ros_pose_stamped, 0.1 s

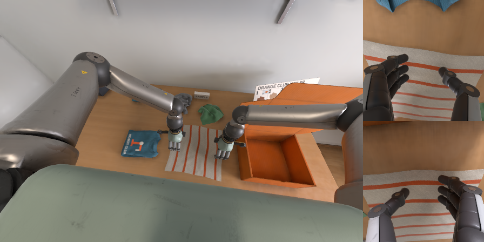R 390 -184 872, -5 0 -100, -100 2 5, 56, tips 0 -38 145, 23 36 147, 0 36 147, -23 37 147. L 405 78 873, -4 1 -100, 100 -2 -4, 59, tips 0 40 145, 23 -37 147, 0 -38 147, -23 -37 147. Base. Head 7 57. Camera 125 8 1564, 53 7 -84, 13 -99 0
right_pose: {position: {x: 0.3902, y: -0.1836, z: 0.8723}, orientation: {x: 0.699, y: -0.715, z: -0.018, w: 0.016}}
right_gripper: {position: 0.0564}
right_thumb: {thumb_x: 0.0000, thumb_y: -0.0377, thumb_z: 0.1450}
right_index: {index_x: 0.0230, index_y: 0.0365, index_z: 0.1467}
right_middle: {middle_x: 0.0000, middle_y: 0.0364, middle_z: 0.1466}
right_ring: {ring_x: -0.0230, ring_y: 0.0365, ring_z: 0.1466}
left_pose: {position: {x: 0.4053, y: 0.0781, z: 0.8731}, orientation: {x: -0.714, y: -0.699, z: 0.012, w: 0.016}}
left_gripper: {position: 0.0595}
left_thumb: {thumb_x: 0.0000, thumb_y: 0.0396, thumb_z: 0.1452}
left_index: {index_x: 0.0230, index_y: -0.0374, index_z: 0.1466}
left_middle: {middle_x: 0.0000, middle_y: -0.0376, middle_z: 0.1466}
left_ring: {ring_x: -0.0230, ring_y: -0.0371, ring_z: 0.1465}
base: {forward: 0.0000, left: 0.0000, turn_left: 0.000}
head: {pan: 0.129, tilt: 0.999}

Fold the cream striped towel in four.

right_pose: {position: {x: 0.3902, y: -0.1842, z: 0.8495}, orientation: {x: 0.698, y: -0.716, z: -0.020, w: 0.015}}
right_gripper: {position: 0.0587}
right_thumb: {thumb_x: 0.0000, thumb_y: -0.0389, thumb_z: 0.1450}
right_index: {index_x: 0.0230, index_y: 0.0377, index_z: 0.1467}
right_middle: {middle_x: 0.0000, middle_y: 0.0375, middle_z: 0.1466}
right_ring: {ring_x: -0.0230, ring_y: 0.0375, ring_z: 0.1466}
left_pose: {position: {x: 0.4052, y: 0.0785, z: 0.8494}, orientation: {x: -0.715, y: -0.699, z: 0.012, w: 0.016}}
left_gripper: {position: 0.0598}
left_thumb: {thumb_x: 0.0000, thumb_y: 0.0398, thumb_z: 0.1452}
left_index: {index_x: 0.0230, index_y: -0.0382, index_z: 0.1464}
left_middle: {middle_x: 0.0000, middle_y: -0.0382, middle_z: 0.1466}
base: {forward: 0.0000, left: 0.0001, turn_left: 0.000}
head: {pan: 0.130, tilt: 0.998}
